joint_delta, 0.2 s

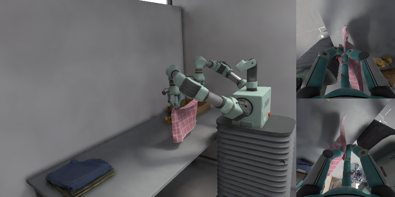R joints 122 21 -84 95 -96 118 40, 418 -29 1111, 0 14 -99, -100 1 0, 0, tips 0 -5 147, 10 3 149, 2 5 144. L joints 142 52 -117 102 -100 122 18, 418 311 1086, 0 0 -100, 97 26 0, 1, tips 0 4 146, 8 -8 146, -7 -7 146. Torso joints 254. Base. Camera -325 1475 1492, 62 -75 -24, -78 -62 -8

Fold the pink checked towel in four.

R500500500500500501500556t500536471i457477454m530477464 L500500500500500500500545t500467474i464524463m535523463 B500500500
